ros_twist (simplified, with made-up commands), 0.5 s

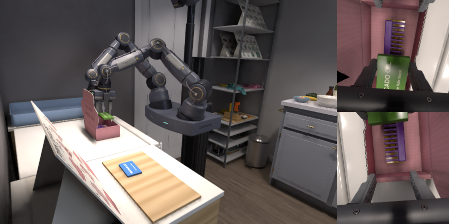R 483 -200 927, 3 34 -94, 100 -7 0, 60. L 490 -96 959, 8 0 -100, -99 7 -8, 54. Base. Camera 906 921 1271, -63 -73 -27, -77 64 5

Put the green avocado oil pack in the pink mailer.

right_twist: {linear: {x: 0.000, y: 0.000, z: 0.000}, angular: {x: 0.00, y: 0.00, z: 0.00}}
right_gripper: {position: 0.060}
left_twist: {linear: {x: 0.001, y: -0.052, z: -0.025}, angular: {x: 0.00, y: 0.00, z: 0.00}}
left_gripper: {position: 0.050}
cmd_vel: {linear: {x: 0.000, y: 0.000}, angular: {z: 0.000}}
